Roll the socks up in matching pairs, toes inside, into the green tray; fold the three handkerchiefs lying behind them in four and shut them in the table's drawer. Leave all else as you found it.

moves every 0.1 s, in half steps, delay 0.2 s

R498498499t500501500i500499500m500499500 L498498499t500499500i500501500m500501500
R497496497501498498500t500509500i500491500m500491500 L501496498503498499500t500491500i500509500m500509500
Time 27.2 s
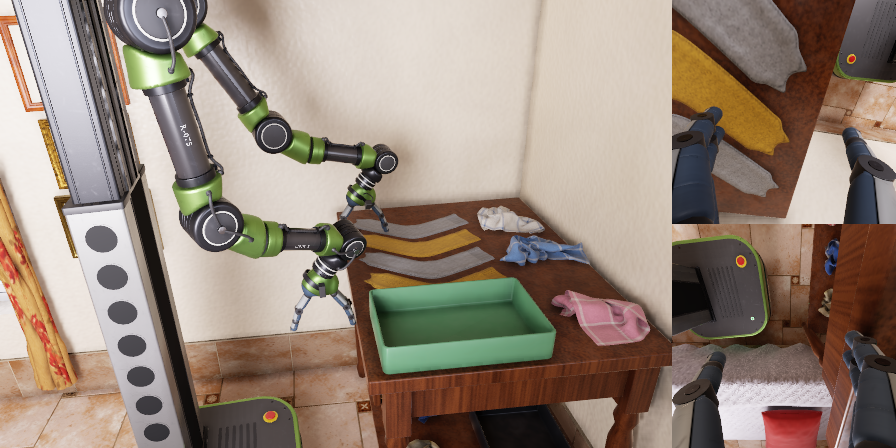C526 R480695510500600500599500515126t500425646i512574647m488574647e432602471 L510678605500600500401500485126t500575645i512426647m488426647e450591586

R494492494502494494500t500512500i500488500m500488500 L505492498503496497500t500488500i500512500m500512500
R491486488503490491500t500511500i500489500m500489500 L511488498506492494500t500489500i500511500m500511500
R489480483505486487500t500510499i500490499m500490499 L513486498509488493500t500489500i500511500m500511500
R486472478504482482500t500511500i500489500m500489500 L518482498510484491500t500489500i500511500m500511500
R481464474505480480500t500511500i500489500m500489500 L520480497510482491500t500489500i500511500m500511500
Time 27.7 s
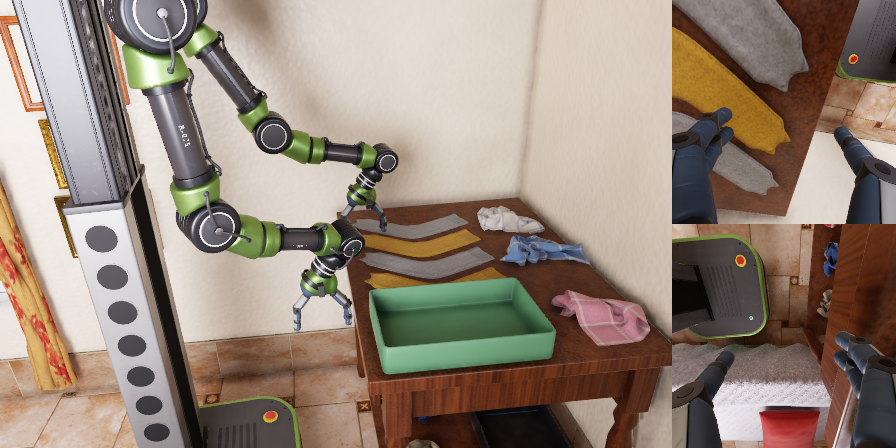C526 R480694510502600501598498518109t500436646i512562647m488562647e430602469 L511677604501600501401501483109t500564646i512438647m488438647e449591586

R480456472505476479500t500512500i500488500m500488500 L524476493512480489500t500489500i500511500m500511500
R481446470506474477500t500511500i500489500m500489500 L524472493513478488500t500489500i500511500m500511500
R483436471506470477500t500511500i500489500m500489500 L524468492514476486500t500489500i500511500m500511500
R488428474509468475500t500511500i500488500m500488500 L526462492514472486500t500489500i500511500m500511500
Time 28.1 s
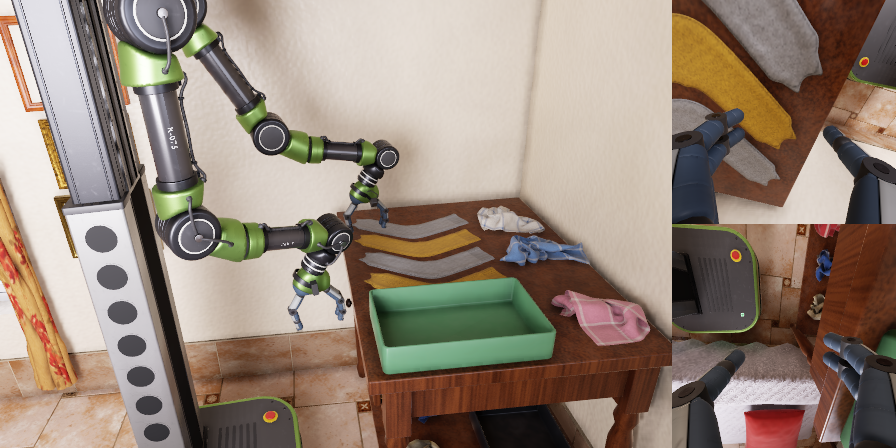C526 R478689506511599504595488527083t500449646i512549647m488549647e421602463 L515674604505600507404507475084t500551646i512450647m488450647e448592585

R496426486508466477500t500512500i500488500m500488500 L527458490514470484500t500489500i500512500m500512500
R509430499510466478500t500505499i500496499m500496499 L526456488514468484500t500496499i500503499m500503499
R521434512511464481500t500516497i500488498m500488498 L522456486512468483500t500484497i500512498m500512498
R528438518512464483500t500504499i500497499m500497499 L520454486512468485500t500497500i500502500m500502500
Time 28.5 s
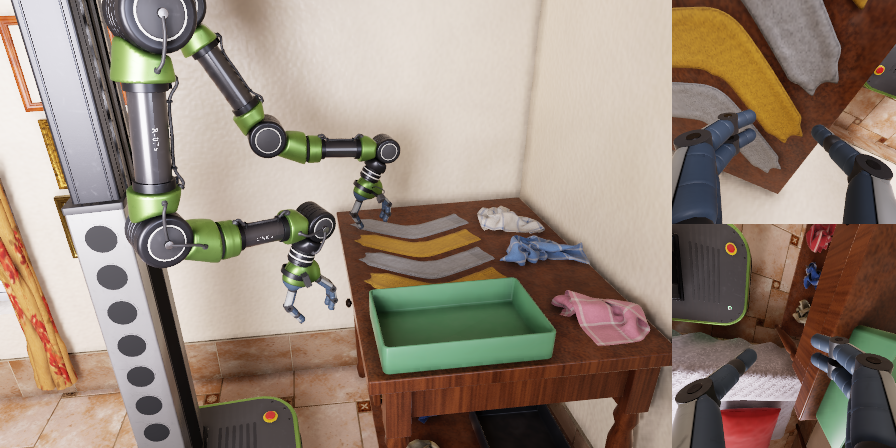C526 R476679503522597511587475542056t500463646i512536647m488536647e410601456 L519669603511598516409516462058t500538646i512463647m488463647e446593583

R531442521512462485500t500514497i500489498m500489498 L519452483510466484500t500486497i500511498m500511498
R529444521509462486500t500495501i500502501m500502501 L515450482510466484500t500504501i500499501m500499501
R528446518509462486500 L511450481507466486500t500504501
R526446516507462486500 L507448479505466485500
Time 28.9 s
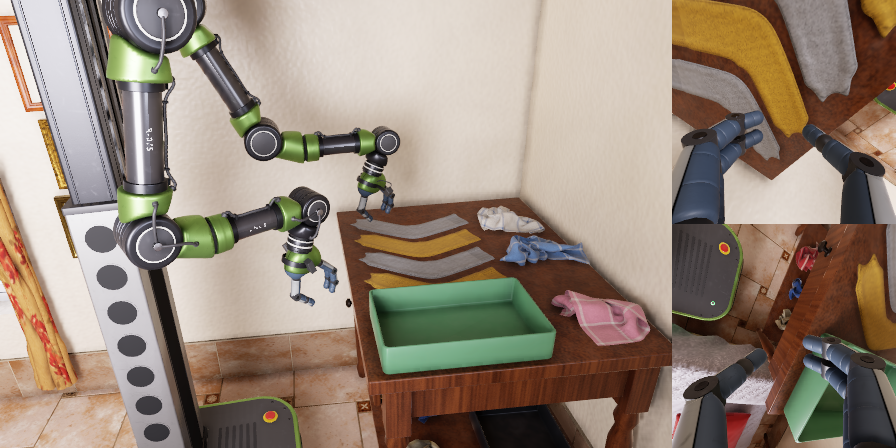C526 R480669505528593522575464556038t500473644i512528645m488528645e407600454 L523662602516596525419527449041t500528645i512470646m488470646e444594581

R525446513507462487500t500497501 L504448476505466487500
R524446511505462487500 L502448475503466486500
R523448508504462489500 L499448474503466486500
R522448504504462489500 L497448473500466487500
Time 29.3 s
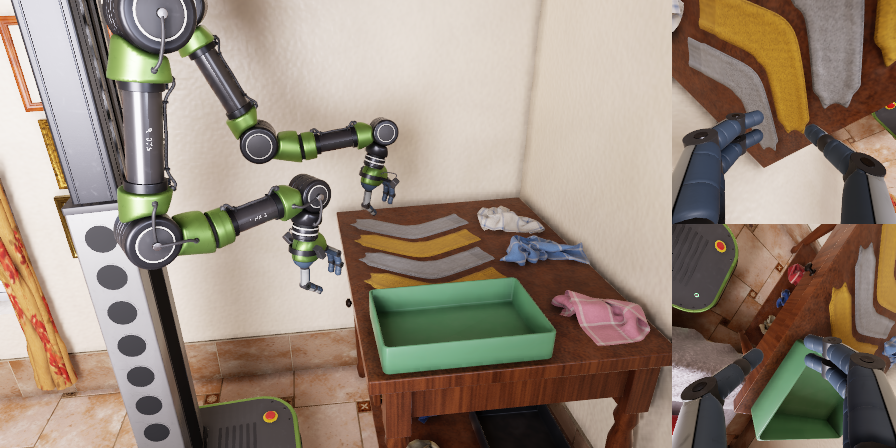C526 R485660508529590532559457568045t500468645i512530646m488530646e407600454 L525654599518593531432535436045t500532646i512469647m488469647e441596580

R521450501504464489500 L493448472500466487500
R520450498501464490500 L492448469500466489500
R521450495500462489500 L488448468498468489500
R522450493500462489500 L486448467497468490500
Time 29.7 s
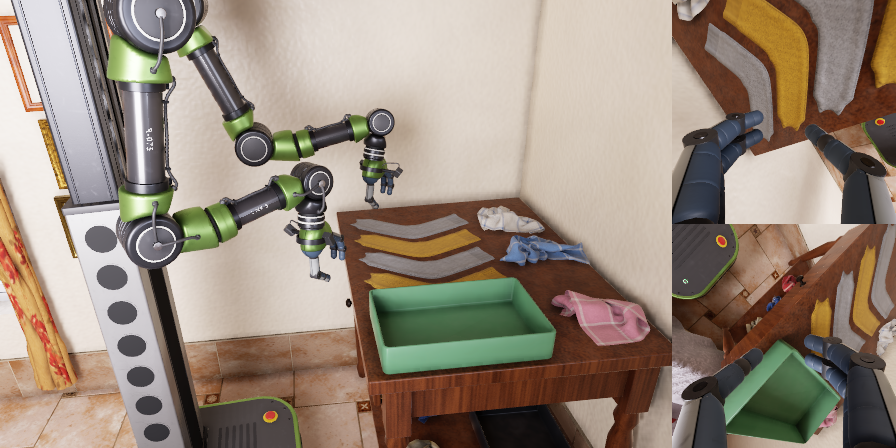C526 R488652509527588540542452577045t500468645i512530647m488530647e407600455 L525646595518592536447540425046t500532646i512469647m488469647e438597578

R523452489499462491500 L482450466495468490500
R522452486497462490500 L480450465494468492500
R523454483496462492500 L478450465493468491500
R523454478494462492500 L477448462493468491500
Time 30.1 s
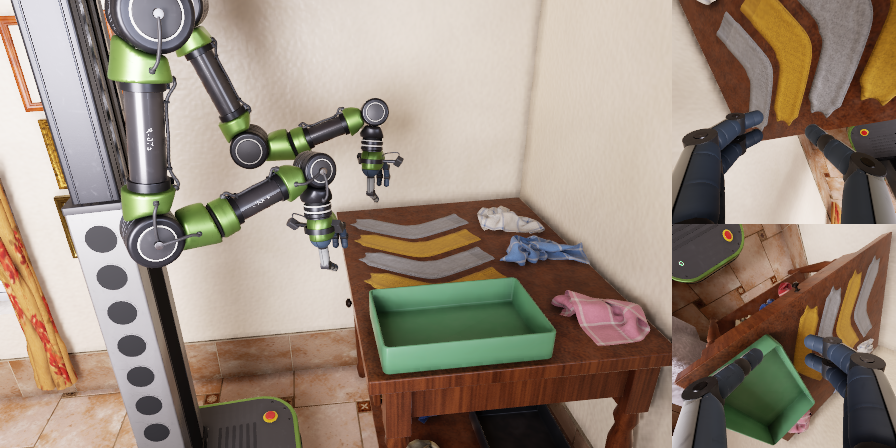C526 R492645509523586545523450584045t500468645i512530647m488530647e408601457 L523639590517591538463541417046t500532646i512469647m488469647e436598577

R525454473494462492500 L473448461490468492500
R526452469493462491500 L470448460490468492500
R529452466491464490500 L468450459489470494500
R530452464490464492500 L466450458489470494500
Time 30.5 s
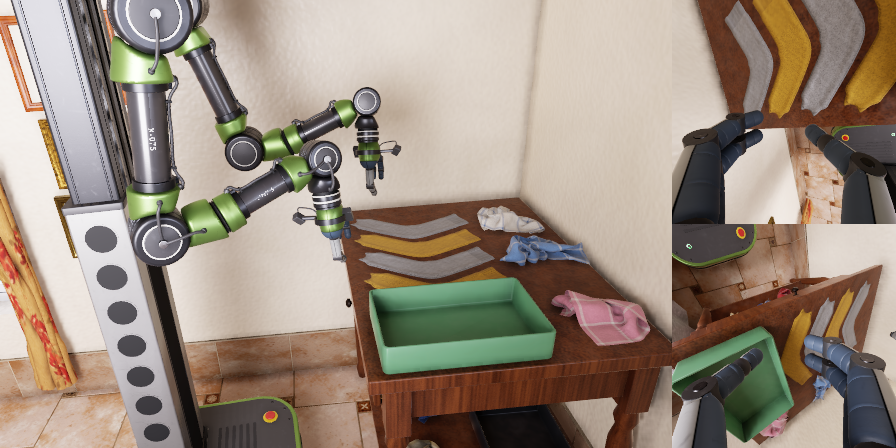C526 R495638506517586548503451587045t500468645i512530647m488530647e410601459 L520631584515592537480539410046t500532646i512469647m488469647e433599576

R532452458488464492500 L464452458487470495500
R532452452487462493500 L462450457486470497500
R534450446486462493500 L460450456484472497500
R536448441486462493500 L458450456484472498500
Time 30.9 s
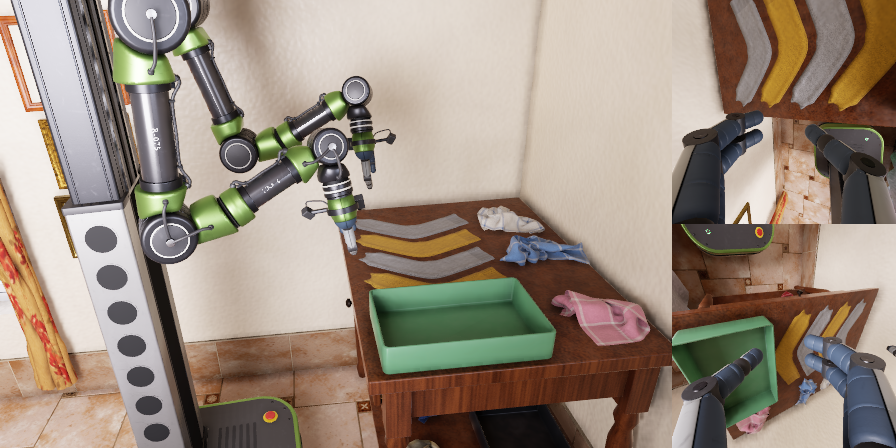C526 R500630500511588546483456588045t500468645i512530647m488530647e414602462 L515623578512593534497534406046t500532646i512469647m488469647e429600575

R538446435484462492500 L454452456484474498500
R538444429481464493500 L452452456484474498500
R541440421479464493500 L450452455483474500500
R541438415477464494500 L449452452481474500500
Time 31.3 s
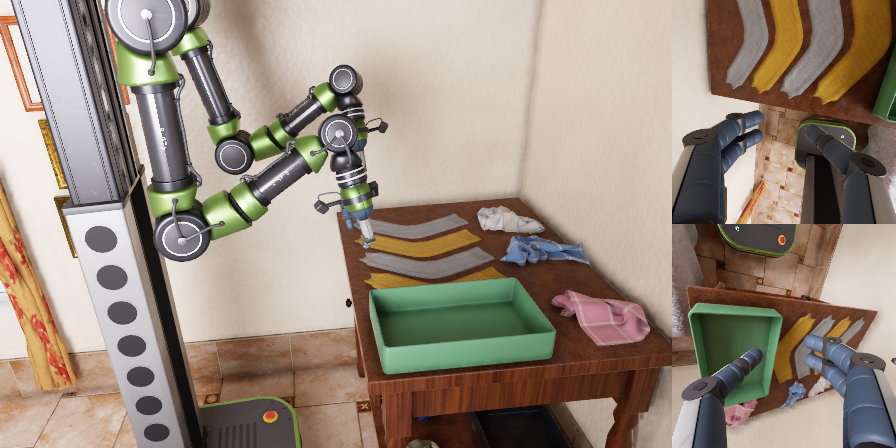C526 R506623491506591541464463586045t500468645i512530647m488530647e420602465 L509616571509596527512526404046t500532646i512469647m488469647e427600574

R541436406475464493500 L448452454480476502500
R543434403472466494500 L446452454480478502500
R540432399472468494500 L448454456482480502500
R538432399472470494500 L449458459482480504500
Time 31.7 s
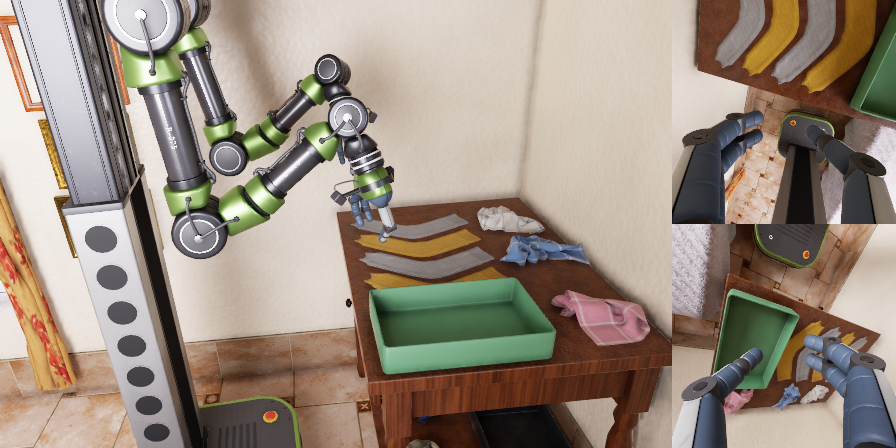C526 R512614478502595532447474580045t500468645i512530647m488530647e429602466 L501608563506598519525517405046t500532646i512469647m488469647e423601573

R533434401474472495500 L451462464483482505500
R528436404473476497500 L454464467483484505500
R523440411475478498500 L459468471486486504500
R519444417477482498500 L463472474488488504500
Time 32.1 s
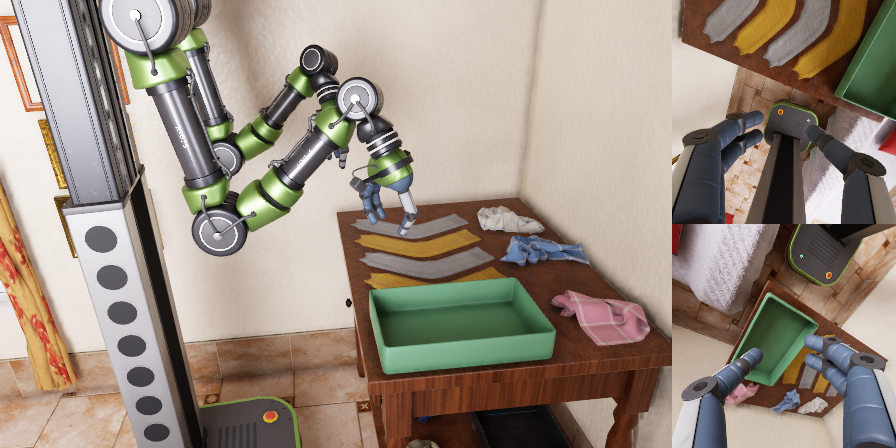C526 R519603463500598518433487573045t500468645i512530647m488530647e440601465 L494602557503599510535508407046t500532646i512469647m488469647e421601573

R515448427479484499500 L467476480489490502500
R512454436482486498500 L470480483490492503500
R508466454 L477484488
R503478473492494499500
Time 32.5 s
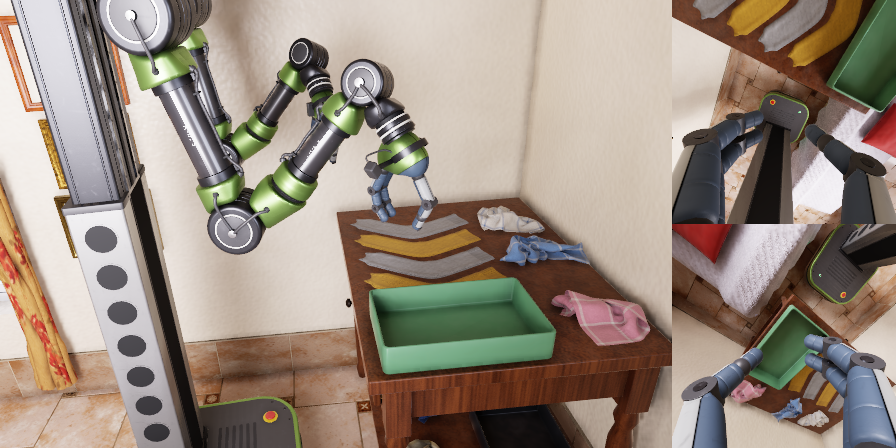C526 R522595449500600506425496566045t500468645i512530647m488530647e448599463 L488597552501600503541503409046t500532646i512469647m488469647e419602573

hold
hold
R498498499
hold
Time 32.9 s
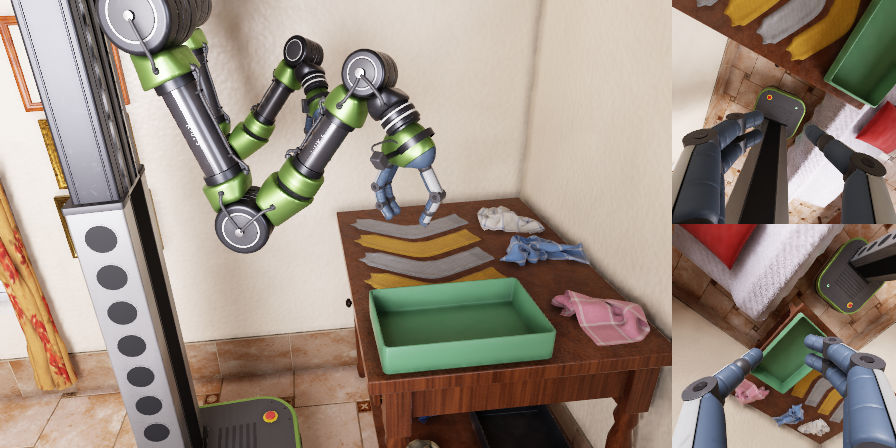C526 R524591443500600500422500563045t500468645i512530647m488530647e452598462 L485595550500600501544501410046t500532646i512469647m488469647e418602573

hold
hold
hold
R495498502 L496498501
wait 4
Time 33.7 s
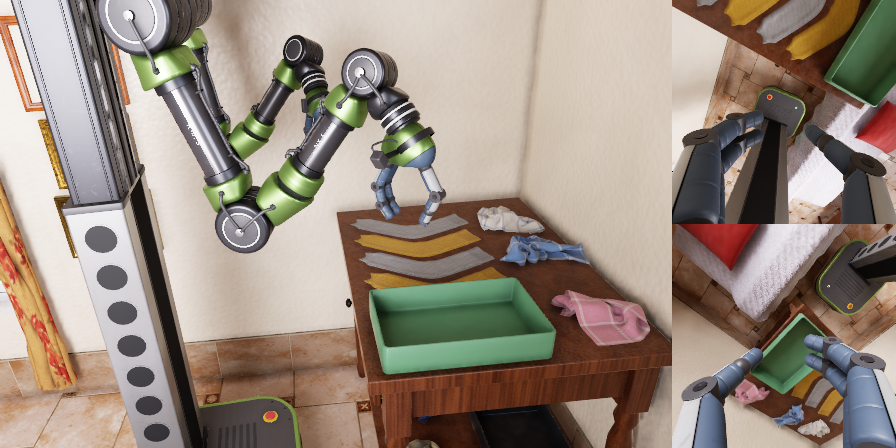C526 R523590443500600500422500563045t500468645i512530647m488530647e452598462 L485595550500600501543501410046t500532646i512469647m488469647e418602573

B503502503
B511509511
B521518521
B531527531
B539533540
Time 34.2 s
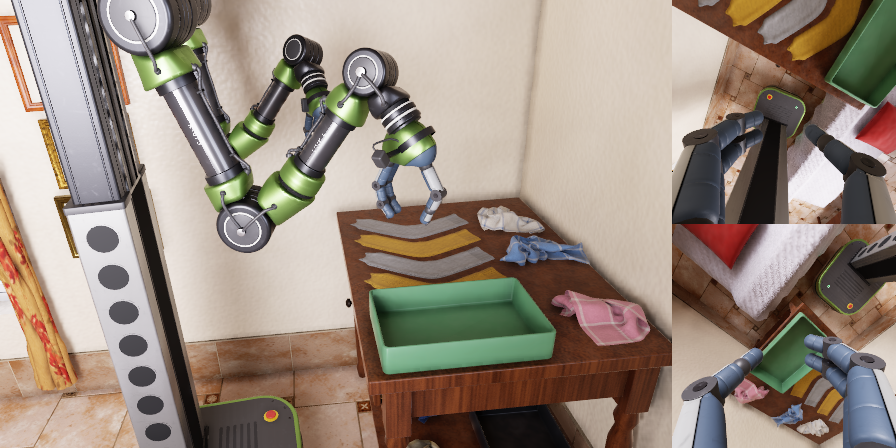C526 R525590445500600501422500562045t500468645i512530647m488530647e454598464 L485595552500600501545501410046t500532646i512469647m488469647e419602575

B546539546
B549542550
B549543550
B546541549
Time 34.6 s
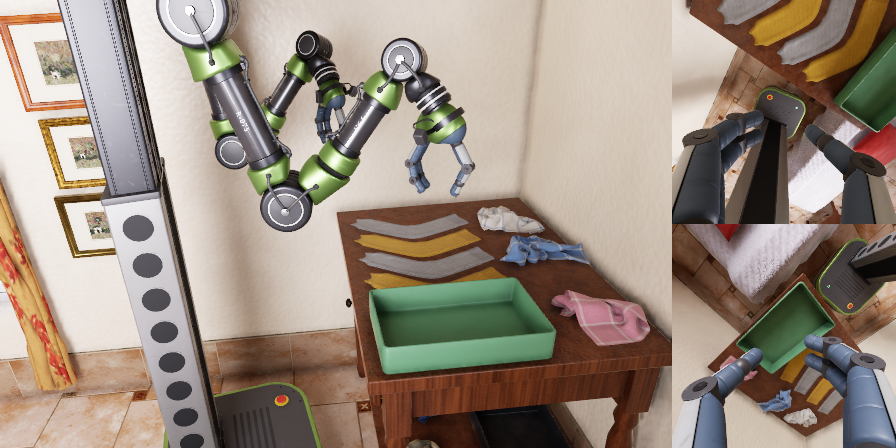C526 R545590476500600500415500553045t500468645i512530647m488530647e472598486 L494595578500600501554501416046t500532646i512469647m488469647e425602592

B541537544
B535531537
B527523528
B517514518
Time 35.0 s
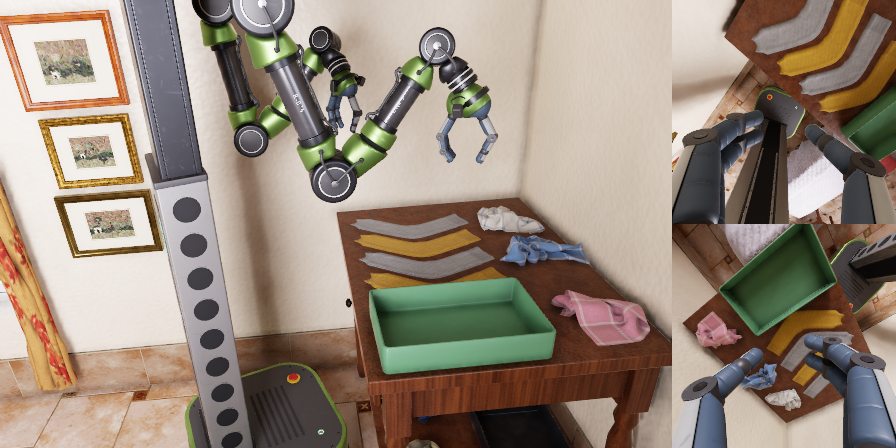C526 R566591518500600500409500541045t500468645i512530647m488530647e492598517 L501595612499600500565501424046t500532646i512469647m488469647e430602616

hold
hold
hold
hold
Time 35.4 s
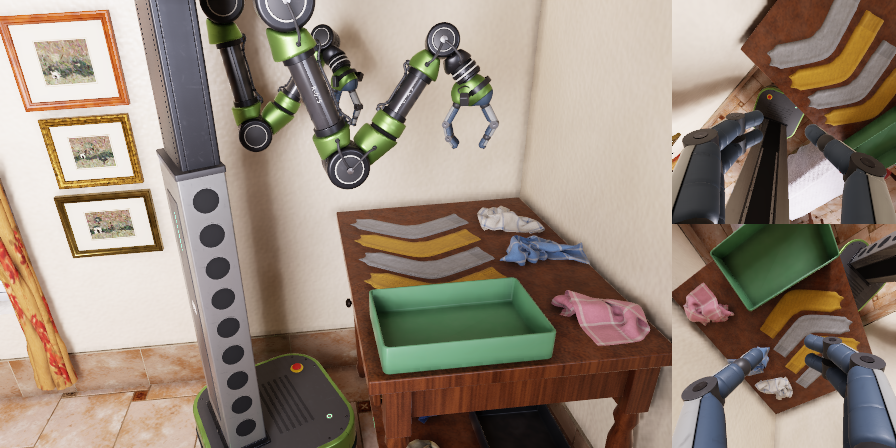C526 R572590537500600499406500535045t500468645i512530647m488530647e498598531 L502596627499600500570500428046t500532646i512469647m488469647e431602626

hold
hold
hold
hold
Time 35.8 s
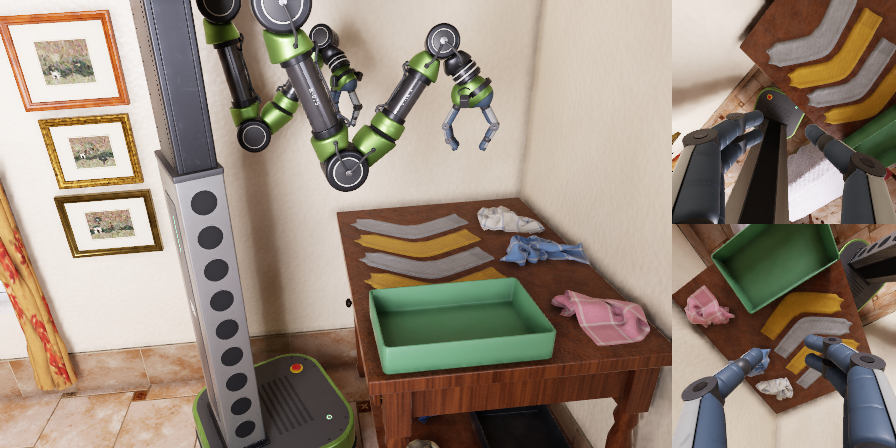C526 R572590534500600500407500536045t500468645i512530647m488530647e498598530 L502595624500600501569501428046t500532646i512469647m488469647e431602626

hold
hold
hold
hold
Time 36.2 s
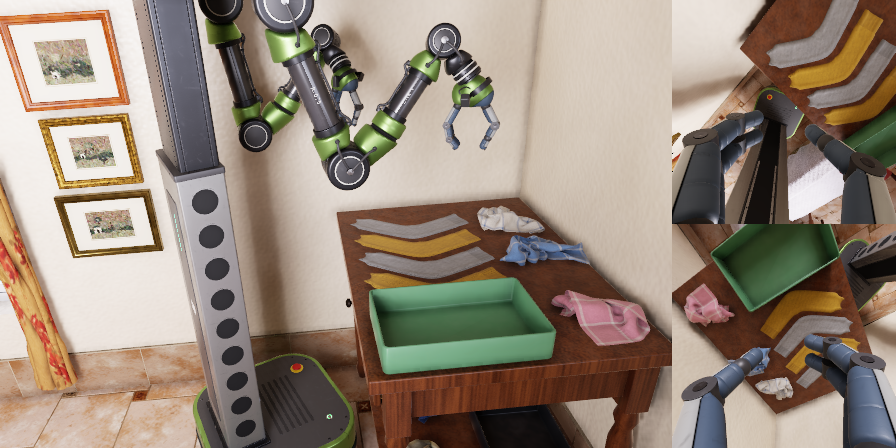C526 R572590535500600500407500536045t500468645i512530647m488530647e498598530 L502595625500600500569501428046t500532646i512469647m488469647e431602626

hold
hold
R497504500 L497504500
R496514499e500516500 L496514499e500516500
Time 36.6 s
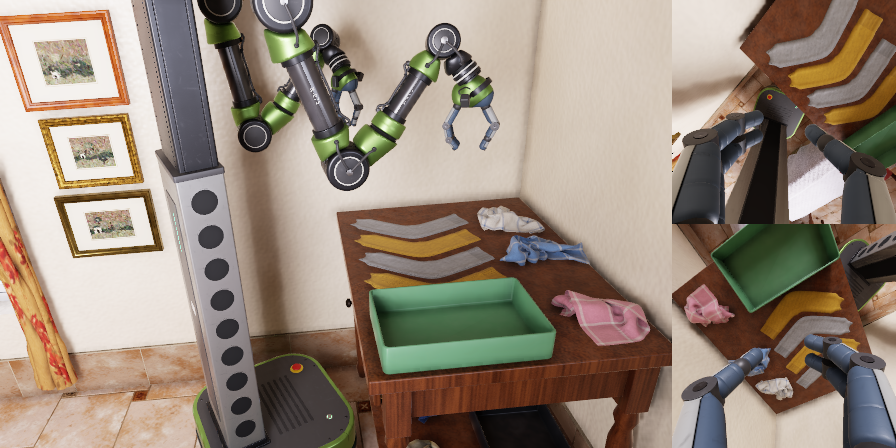C526 R572590535500600500407500536045t500468645i512530647m488530647e498598530 L502595625500600500569501428046t500532646i512469647m488469647e431602626

R496526499e500528500 L496528499e502530501
R496540499e504544501 L496540499e504544501
R498552499e502552501 L498552499e502552501
R500564500e496558499 L500564500e496558499
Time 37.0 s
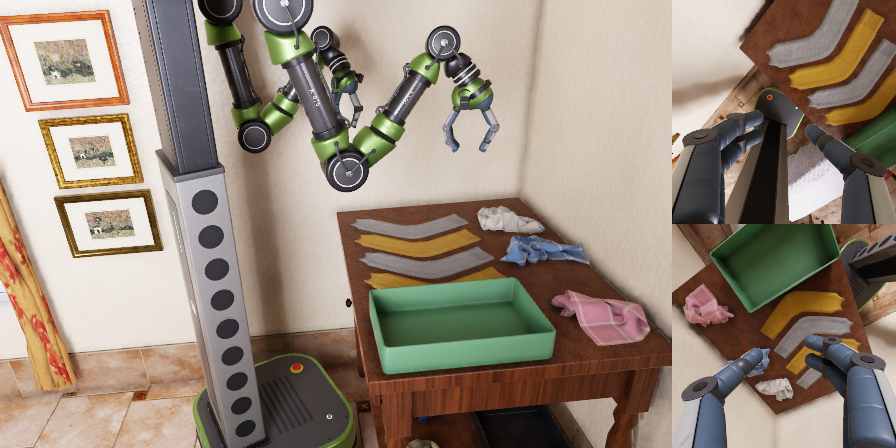C526 R572592535500600500407500536045t500468645i512530647m488530647e498600530 L502597625500600500569501428046t500532646i512469647m488469647e431603626

R498568499e493560500 L498570499e491560498
R497564500e496560499 L497566500e494560498
R496560499e497560500 L496560499e497558500
R497558500e500558500 L497558500e500558500
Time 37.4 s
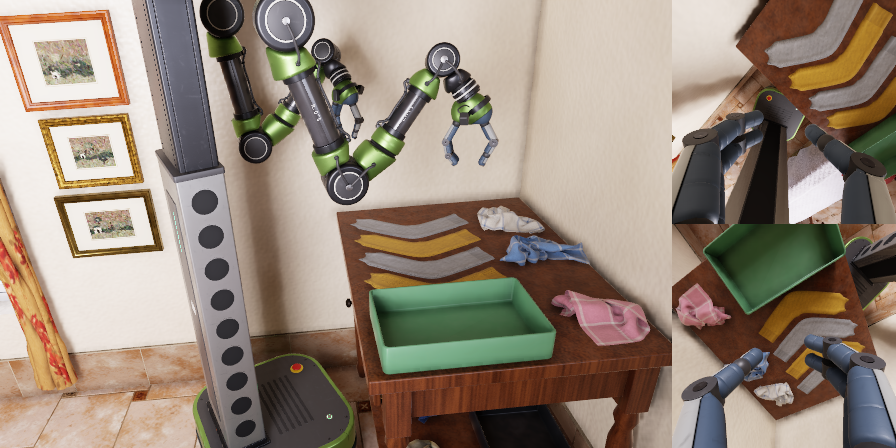C526 R572602535500600500407500536045t500468645i512530647m488530647e497608530 L502606625499600500569501428046t500532646i512469647m488469647e430612626

R497558500e500558500 L497558500e500558500
R497556500e502558501 L497556500e502558501
R497556500e502558501 L497558500e502558501
R497558500e500558500 L497558500e500558500
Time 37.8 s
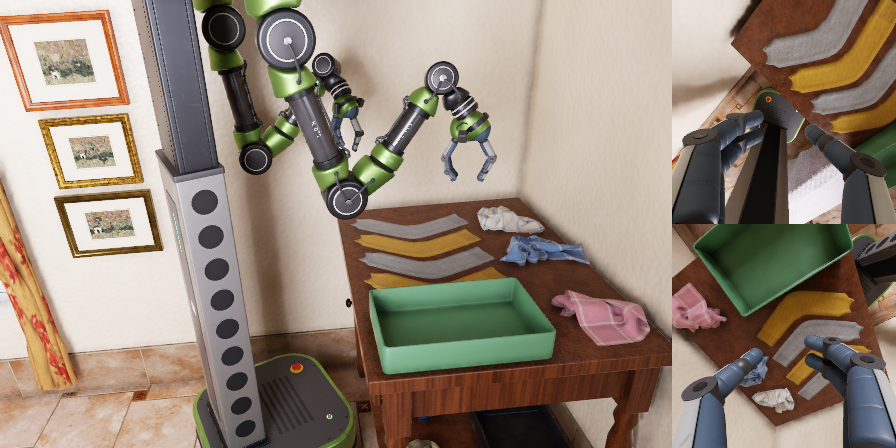C526 R572611535500600500407500536045t500468645i512530647m488530647e497617530 L502616625500600500569501428046t500532646i512469647m488469647e430621625

R497556500e502558501 L497556500e502558501
R497558500e500558500 L497558500e502558501
R497554500e504558501 L497554500e504558501
R498554499e503558500 L498556499e504558501
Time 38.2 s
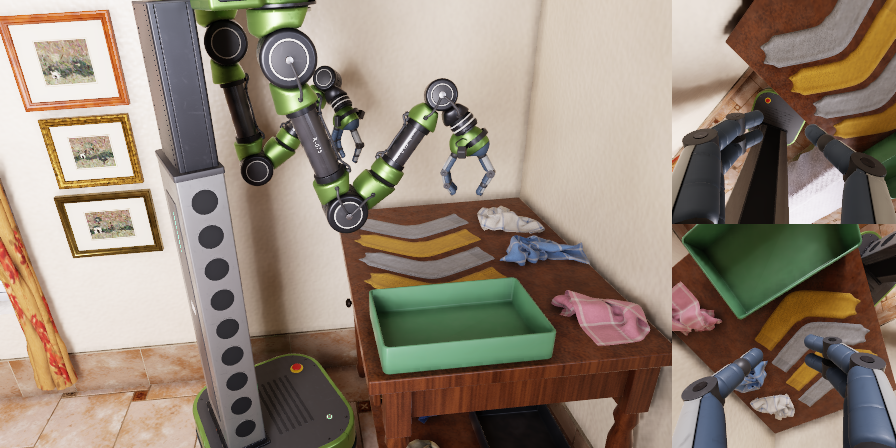C526 R572620535500600500407500536045t500468645i512530647m488530647e497626530 L502625625500600500569501428046t500532646i512469647m488469647e430630625

R498554499e503558500 L498556499e503558500
R498558499e500558500 L498558499e500558500
R497556500e500558500 L497558500e500558500
R497556500e502558501 L497556500e502558501
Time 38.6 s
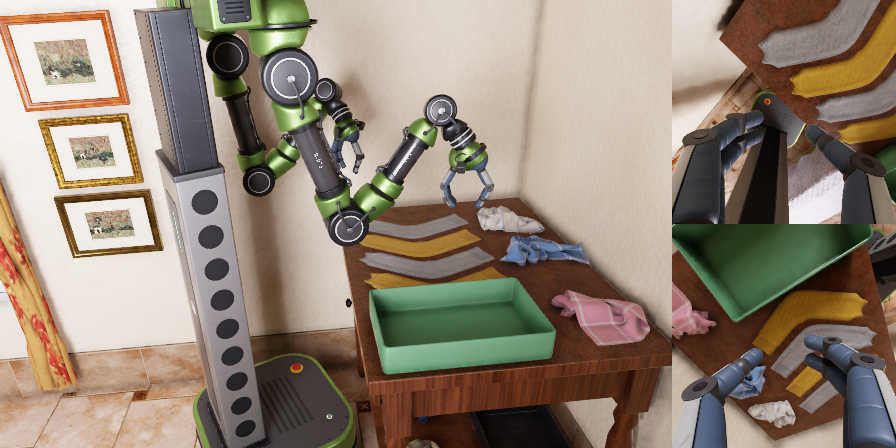C526 R572629535500600500407500536045t500468646i512530647m488530647e497635530 L502634625500600500569501428046t500532646i512469647m488469647e430639625

R497556500e502558501 L497556500e502558501
R497556500e502558501 L497556500e503558500
R498554499e503558500 L498556499e504558501
R498548499e509556502 L498550499e509558502
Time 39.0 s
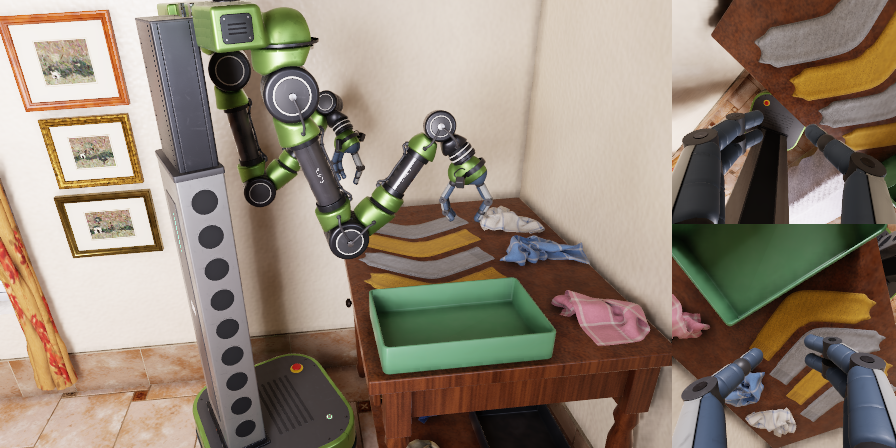C526 R572638535500600500407500536045t500468646i512530647m488530647e497644530 L502643625500600500569501428046t500532646i512469647m488469647e430648625

R498538499e512550501 L498540499e513552503
R497526500e509534502 L497526500e510536503
hold
hold
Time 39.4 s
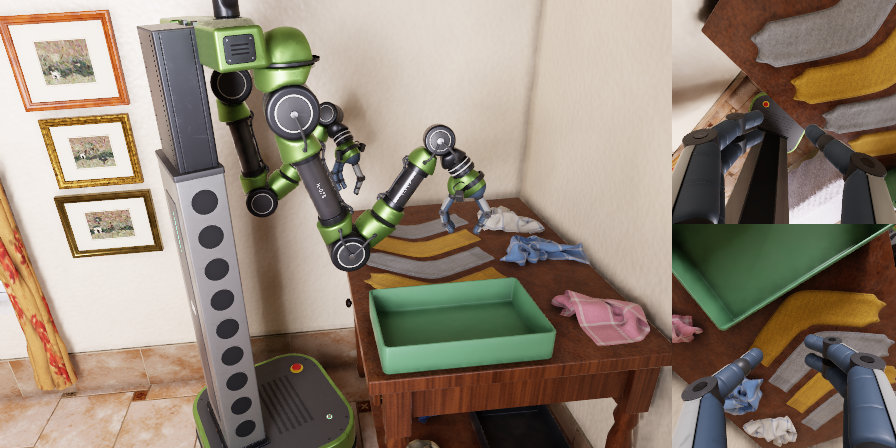C526 R572646535500600500407500536045t500468645i512530647m488530647e498653530 L502651625499600500569501428046t500532646i512469647m488469647e431657626

R497502500
hold
hold
hold
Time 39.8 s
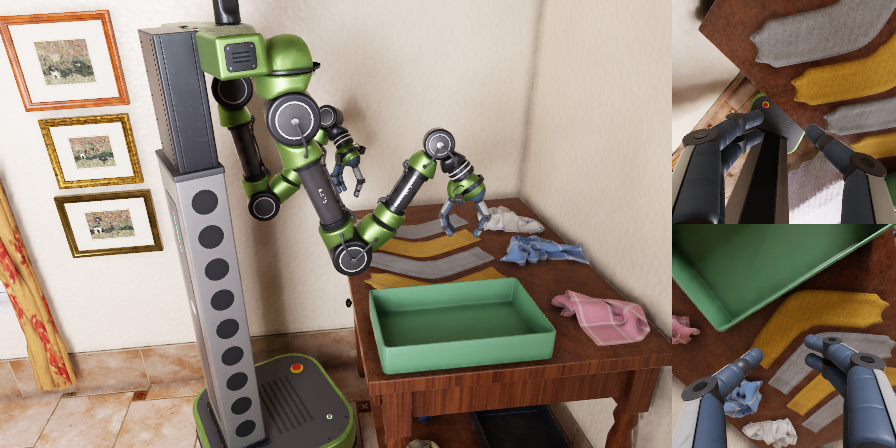C526 R572648535500600500407500536045t500468645i512530647m488530647e498655530 L502652625500600500569501428046t500532646i512469647m488469647e431659626

E499500
E486498
E459494
E426490
E403487
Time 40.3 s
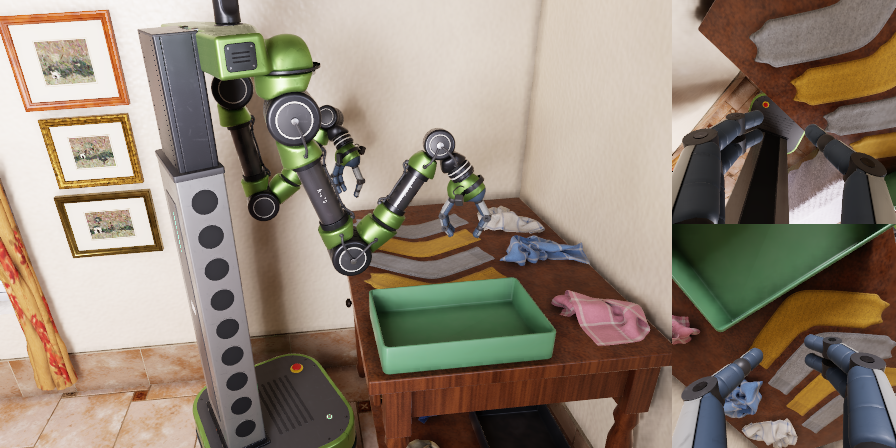C526 R572648535500600500407500536045t500468645i512530647m488530647e498655530 L502653625500600500569501428046t500532646i512469647m488469647e431659626

E398486
E416488
E447493
hold
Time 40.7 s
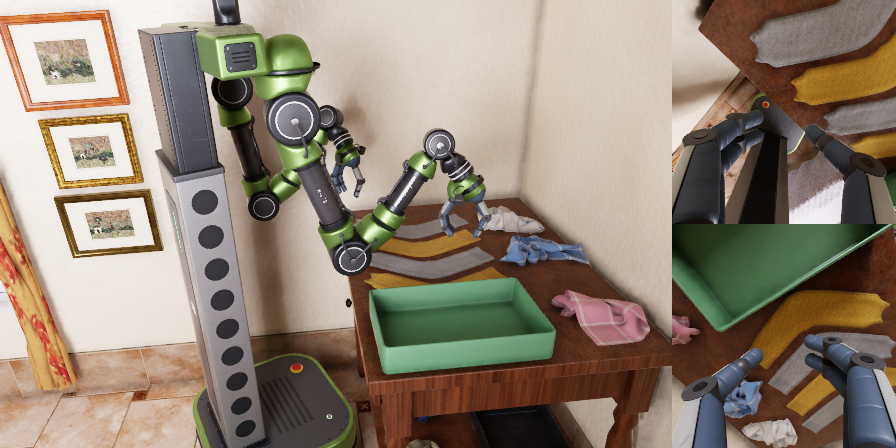C526 R572648535500600500407500536045t500468645i512530647m488530647e498655530 L502653625500600500569501428046t500532646i512469647m488469647e431659626

hold
hold
hold
hold
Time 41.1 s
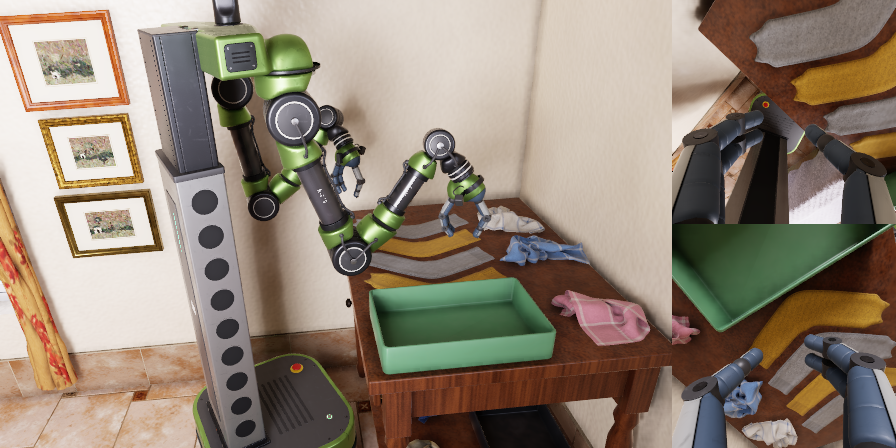C526 R572648535500600500407500536045t500468645i512530647m488530647e498655530 L502653625500600500569501428046t500532646i512469647m488469647e431659626

hold
R501500512 L500502502
R505500527500498500500 L501506506
R509502545 L505510511
R511504558500496500500 L506514513
R513506572500496500500 L508518517
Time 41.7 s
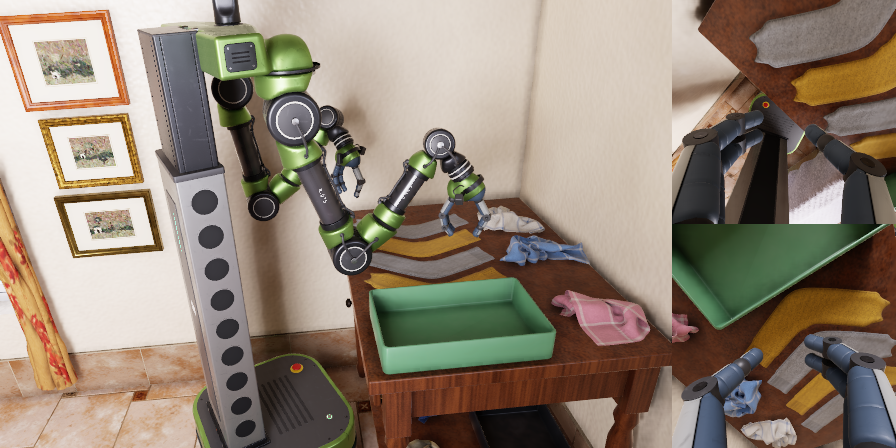C526 R572648537500600500406500535045t500468645i512530647m488530647e498655531 L502653625499600500569501428046t500532646i512469647m488469647e431659626

R514508584500494500500 L508520519
R517510595 L509522521
R518512603500494498500 L509524521
R519516607500494498500 L511526524500502500500
